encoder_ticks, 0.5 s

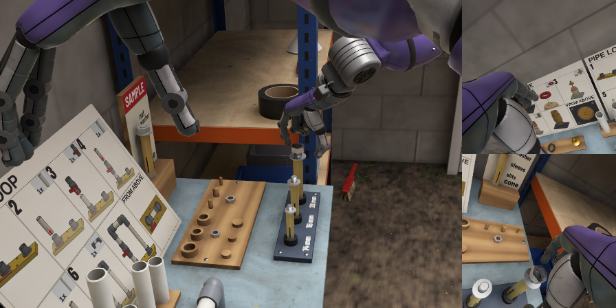R joints 87 110 -77 119 -127 61 -100, 347 -550 134, 0 0 -100, 59 -81 0, 44, tips 15 7 119, 15 88 121, 7 44 71, -10 41 64. L joints 141 11 -78 62 -104 94 -130, 602 3 448, 0 0 -100, -100 0 0, 96, tips 15 12 123, 21 -106 124, 4 -106 125, -13 -107 122. Torso joints 434. Base. Camera 527 356 597, -4 -89 -45, -99 8 -7
3034,3299,1174,3406,606,2741,906,44,15,7,119,15,88,121,7,44,71,-10,41,64,3657,2168,1166,2759,860,3118,572,96,15,12,123,21,-106,124,4,-106,125,-13,-107,122,434,0,0,2048

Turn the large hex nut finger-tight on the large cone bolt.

3020,3341,1167,3412,638,2638,787,51,17,2,125,15,92,125,7,44,74,-10,40,65,3657,2168,1166,2759,860,3118,572,96,15,12,123,21,-106,124,4,-106,125,-13,-107,122,434,0,0,2048
